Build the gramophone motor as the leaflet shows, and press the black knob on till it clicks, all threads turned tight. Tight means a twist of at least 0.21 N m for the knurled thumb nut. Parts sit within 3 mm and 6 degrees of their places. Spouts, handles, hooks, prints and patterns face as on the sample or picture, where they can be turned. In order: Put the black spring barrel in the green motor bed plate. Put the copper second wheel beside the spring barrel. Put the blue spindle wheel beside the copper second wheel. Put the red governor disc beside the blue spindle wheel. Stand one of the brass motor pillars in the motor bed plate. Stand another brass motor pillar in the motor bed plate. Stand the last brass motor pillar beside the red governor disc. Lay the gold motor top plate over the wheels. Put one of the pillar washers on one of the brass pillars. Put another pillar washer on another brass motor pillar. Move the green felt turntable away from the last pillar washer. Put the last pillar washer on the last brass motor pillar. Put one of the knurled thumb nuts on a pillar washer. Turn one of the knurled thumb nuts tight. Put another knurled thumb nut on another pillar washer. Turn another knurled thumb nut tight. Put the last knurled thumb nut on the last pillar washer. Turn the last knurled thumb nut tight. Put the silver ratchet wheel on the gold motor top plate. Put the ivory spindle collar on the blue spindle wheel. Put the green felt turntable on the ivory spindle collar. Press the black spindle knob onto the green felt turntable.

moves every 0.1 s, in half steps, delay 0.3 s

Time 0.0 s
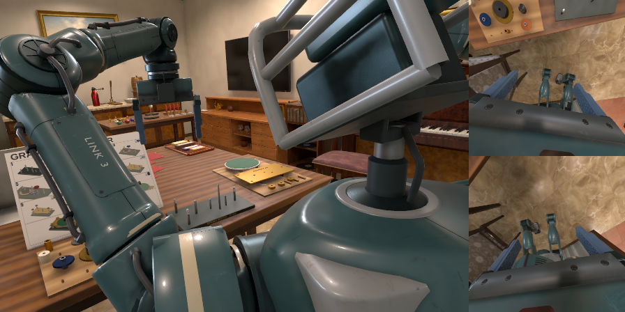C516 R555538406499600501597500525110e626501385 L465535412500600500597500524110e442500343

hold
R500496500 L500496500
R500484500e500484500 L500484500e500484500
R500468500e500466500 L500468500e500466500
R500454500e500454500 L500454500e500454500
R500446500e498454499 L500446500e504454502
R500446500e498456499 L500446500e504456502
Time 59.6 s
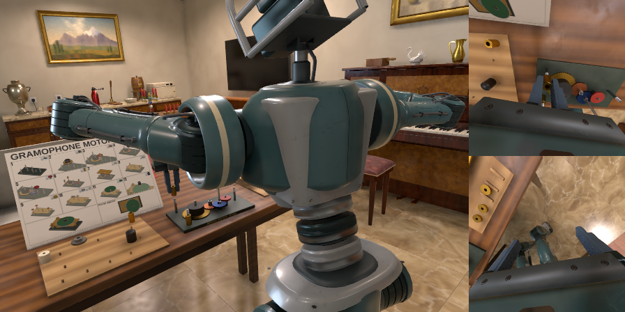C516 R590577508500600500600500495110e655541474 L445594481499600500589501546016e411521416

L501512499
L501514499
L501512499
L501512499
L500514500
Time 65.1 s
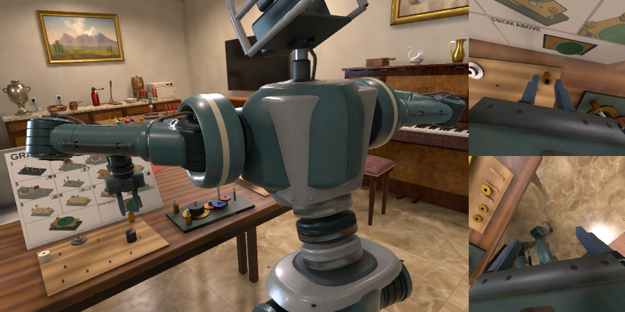C516 R591577508500600500600500495110e655541474 L410609472500600500585500553032e406529402

L500502500
L501500501501500501496
L500500500
L499500499500500500496
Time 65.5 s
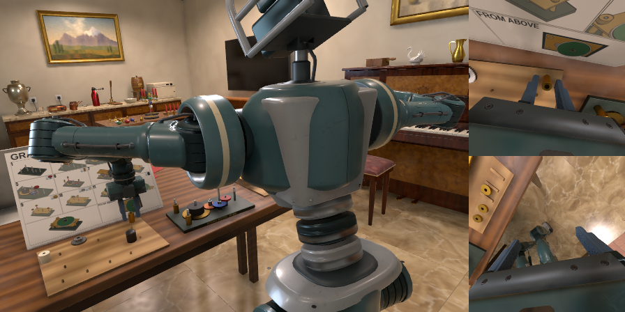C516 R590577508500600500600500495110e655541474 L410612472500600500585500553032e406530402

hold
L500500500500500500496
hold
L500500500500500500496
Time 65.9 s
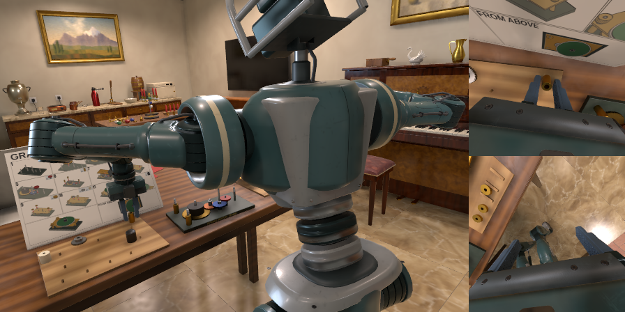C516 R591577508500600500600500495110e655541474 L410612472500600500585500553026e406530402

hold
L500500500500500500496
hold
hold
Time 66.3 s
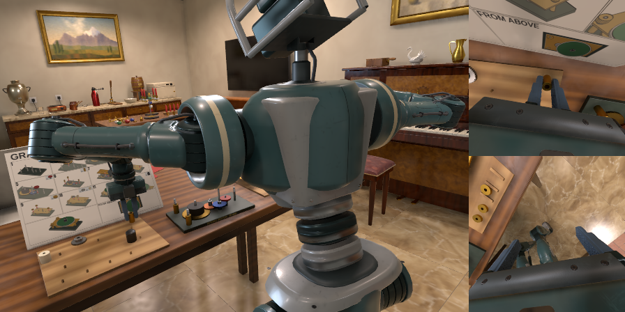C516 R591577508500600500600500495110e655541474 L410612472500600500585500553018e406530402

hold
L501486501500500500496
L501468501
L509444502
L522430506
L545430516500506500500
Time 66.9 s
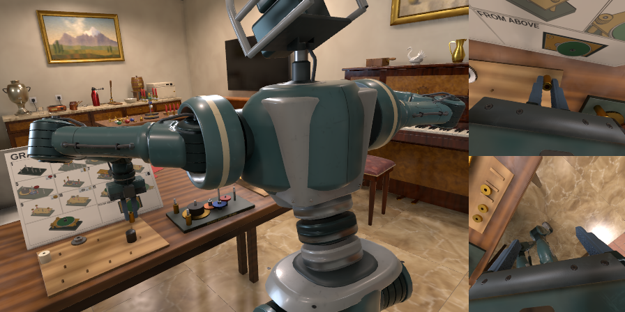C516 R590577508500600500600500495110e655541474 L410610472500600500585500553016e406529401

L568442523499514499500e507472525
L585464528499518499500e511472542
L597482530500518500500
L601492531500518500500
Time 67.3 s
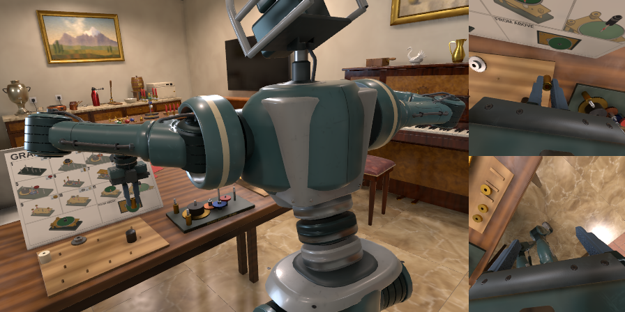C516 R590577508500600500600500495110e655541474 L417597474500600501586500551016e407524402

L602494533500518500500
L605494533500518500500
L605494533500518500500e531486571
L601494531501518499500
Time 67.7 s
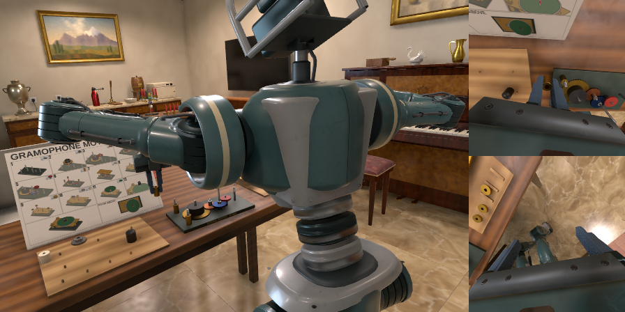C516 R590577508500600500600500495110e655541474 L437593481500600500592500539016e410521414

L601492534501518499500
L602492533499518499500
L602492533500518500500e555490574
L602494533501518499500
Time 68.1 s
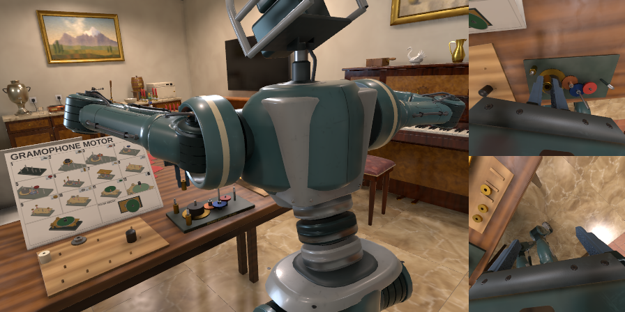C516 R591577508500600500600500495110e655541474 L459591487499600500596500526016e417519429

L601494531501518499500
L597500530500518500500
L584506527500516500500
L552518517e542506535
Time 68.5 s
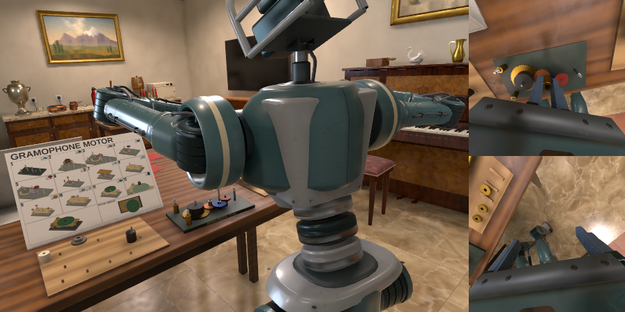C516 R591577508500600500600500495110e655541474 L480590494500600500599500513016e430518445

L523524507501504499500e518508516
L504520501
hold
hold
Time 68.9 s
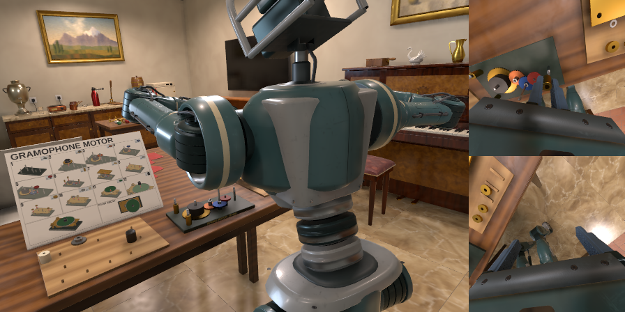C516 R591577508500600500600500495110e655541474 L495592499499600500600501504016e438520453

hold
L499506499
L499512499
L499514499
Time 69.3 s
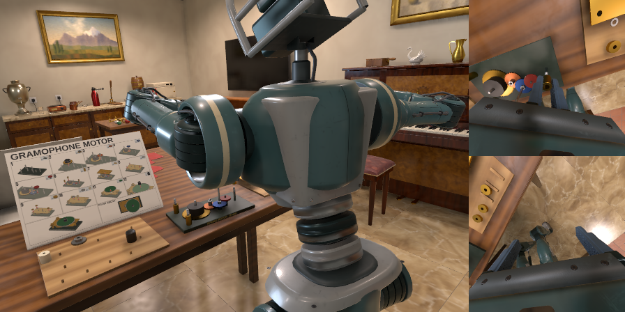C516 R591577508500600500600500495110e655540474 L495594499500600500600500504016e438521453

L499512499
L500512500
L500514500
L500518500
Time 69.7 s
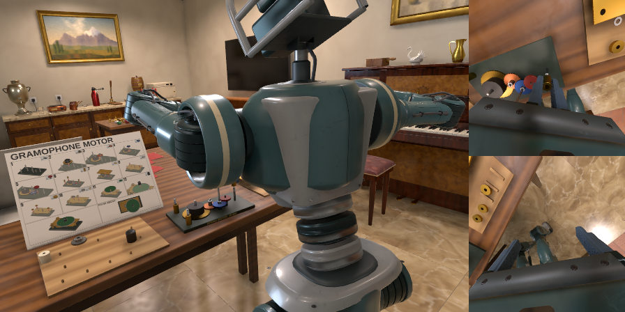C516 R591577508500600500600500495110e655540474 L495597498500600500600500504016e438522453

L500520500
L500524500
L501528499
L501536499
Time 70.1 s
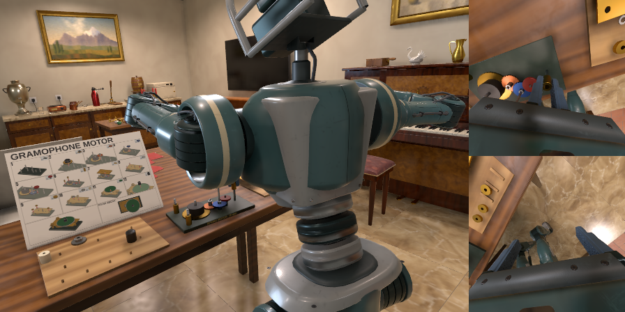C516 R590577508500600500600500495110e655540474 L495600498500600500600500504016e438524453

L501554499
L500554497
L500524500
L500508500
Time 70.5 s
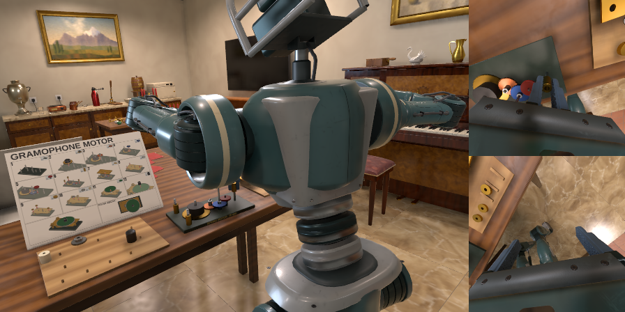C516 R591577508500600500600500495110e655541474 L495607498500600500600500504016e439528454

hold
hold
hold
hold
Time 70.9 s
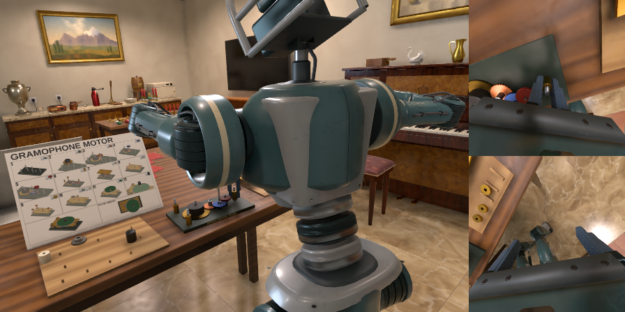C516 R590577508500600500600500495110e655541474 L495610498500600500600500504016e439530454

hold
L500504500e501496501
Re500502500 L500508500e506496503
Le501500501
Re499506501
hold
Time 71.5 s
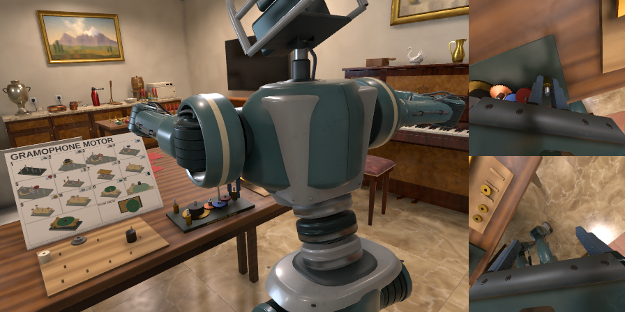C516 R590577508500600500600500495110e655540474 L495611498500600500600500504016e440530455

L499502499
R500500503500502500486 L500500500500500500511
R494504513501518499500
R490508526503540497500 L500498500
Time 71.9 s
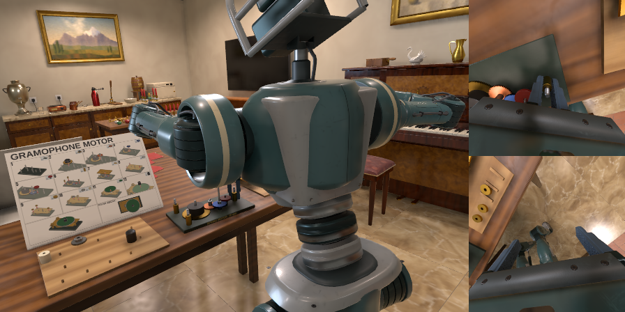C516 R591577508500600500600500495110e655541474 L495611498500600500600500504016e439531455

R482514541504564493500 L500484500
R479518554505582491500 L500470503500502500540
R473520559505590491500 L501466517503510500540
R473520559505594491500 L500472533507520498540
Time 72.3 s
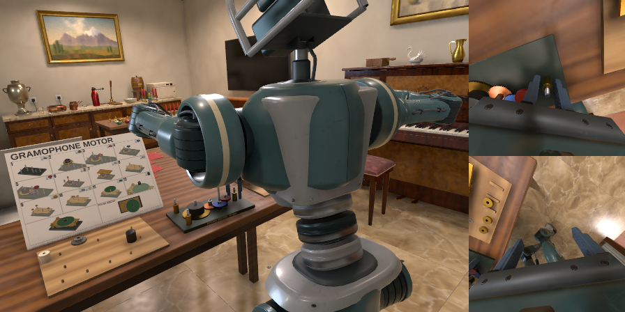C516 R589579513503600501595498469096e653536479 L495610498500600500600500504027e439530454

R475520558505594491500 L500480545510528495540e506490503
R475520558507594493500 L501488552511534494540e509498505
R475520558507592493500e452466548 L502492555511536494533
R475518558505592491500 L503492554511536494500
